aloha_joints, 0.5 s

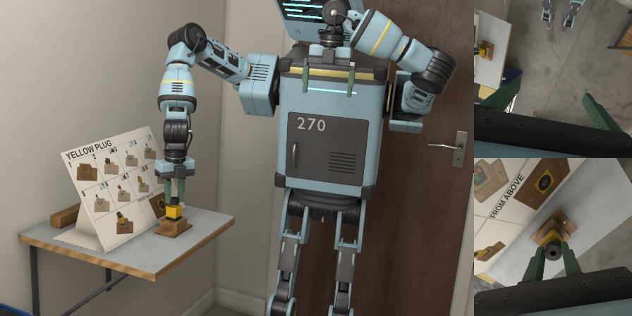R joints -41 146 5 103 -51 35 153, 423 -393 103, 0 -1 -100, -75 67 0, 29. L joints 121 13 -69 88 113 -115 84, 365 27 463, 0 0 -100, 0 100 0, 110. Torso joints 513. Base. Camera 1971 245 714, -92 -27 -27, -29 96 5
[2.109, 0.220, -1.208, 1.533, 1.969, -2.001, 1.472, 1.00, -0.712, 2.542, 0.090, 1.796, -0.883, 0.602, 2.664, 0.27, 0.513, 0.000, 0.000, 0.000]

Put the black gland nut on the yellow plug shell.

[2.110, 0.220, -1.207, 1.533, 1.970, -2.001, 1.473, 1.00, -0.711, 2.542, 0.089, 1.797, -0.881, 0.603, 2.665, 0.40, 0.513, 0.000, 0.000, 0.000]
